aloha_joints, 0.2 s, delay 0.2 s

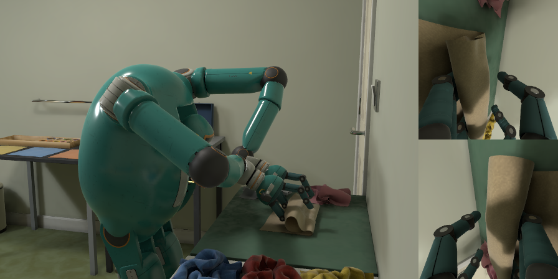R joints 64 38 -86 118 -1 -87 -79, 483 -61 866, 86 5 -52, -52 -1 -86, 26, tips 0 -22 146, 12 21 147, -12 22 146. L joints 104 24 -127 117 -163 82 147, 478 45 868, 86 -7 -51, 51 0 86, 32, tips 0 25 145, 12 -24 147, -12 -23 146. Torso joints 486. Base. Camera 572 -1354 1299, -27 95 -17, 96 27 -1
[1.809, 0.419, -2.212, 2.046, -2.849, 1.425, 2.567, 0.25, 0.000, 0.025, 0.145, 0.012, -0.024, 0.147, -0.012, -0.023, 0.146, 1.117, 0.668, -1.492, 2.063, -0.024, -1.525, -1.380, 0.21, 0.000, -0.022, 0.146, 0.012, 0.021, 0.147, -0.012, 0.022, 0.146, 0.486, 0.000, 0.000, 0.000]

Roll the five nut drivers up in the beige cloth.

[1.817, 0.445, -2.233, 2.068, -2.836, 1.419, 2.573, 0.25, 0.000, 0.026, 0.146, 0.012, -0.025, 0.147, -0.012, -0.023, 0.146, 1.108, 0.717, -1.491, 2.090, -0.016, -1.516, -1.381, 0.21, 0.000, -0.022, 0.145, 0.012, 0.020, 0.147, -0.012, 0.020, 0.146, 0.486, 0.000, 0.000, 0.000]
